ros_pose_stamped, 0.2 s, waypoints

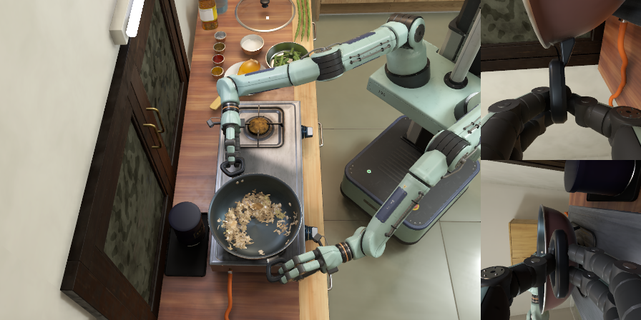R 871 -306 959, 65 72 -24, -16 -18 -97, 8, tips 0 -15 176, 15 15 178, -15 15 178. L 1030 104 956, 93 -38 -2, -2 1 -100, 0, tips 0 15 176, 15 3 172, -15 -9 178. Camera 1370 408 2325, -32 -43 -84, -73 68 -6
right_pose: {position: {x: 0.8712, y: -0.3058, z: 0.9587}, orientation: {x: -0.736, y: 0.281, z: -0.219, w: 0.575}}
right_gripper: {position: 0.0076}
right_thumb: {thumb_x: 0.0000, thumb_y: -0.0150, thumb_z: 0.1755}
right_index: {index_x: 0.0152, index_y: 0.0152, index_z: 0.1778}
right_middle: {middle_x: -0.0152, middle_y: 0.0150, middle_z: 0.1777}
left_pose: {position: {x: 1.0300, y: 0.1041, z: 0.9564}, orientation: {x: -0.399, y: 0.592, z: -0.581, w: 0.391}}
left_gripper: {position: 0.0000}
left_thumb: {thumb_x: 0.0000, thumb_y: 0.0146, thumb_z: 0.1755}
left_index: {index_x: 0.0152, index_y: 0.0033, index_z: 0.1716}
left_middle: {middle_x: -0.0152, middle_y: -0.0094, middle_z: 0.1775}

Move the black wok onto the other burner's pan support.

right_pose: {position: {x: 0.8706, y: -0.3070, z: 0.9545}, orientation: {x: -0.735, y: 0.281, z: -0.222, w: 0.576}}
right_gripper: {position: 0.0000}
right_thumb: {thumb_x: 0.0000, thumb_y: 0.0074, thumb_z: 0.1643}
right_index: {index_x: 0.0152, index_y: -0.0057, index_z: 0.1679}
right_middle: {middle_x: -0.0152, middle_y: -0.0054, middle_z: 0.1689}
left_pose: {position: {x: 1.0292, y: 0.1039, z: 0.9531}, orientation: {x: -0.397, y: 0.592, z: -0.582, w: 0.391}}
left_thumb: {thumb_x: 0.0000, thumb_y: -0.0078, thumb_z: 0.1636}
left_index: {index_x: 0.0152, index_y: 0.0082, index_z: 0.1689}
left_middle: {middle_x: -0.0152, middle_y: 0.0094, middle_z: 0.1688}
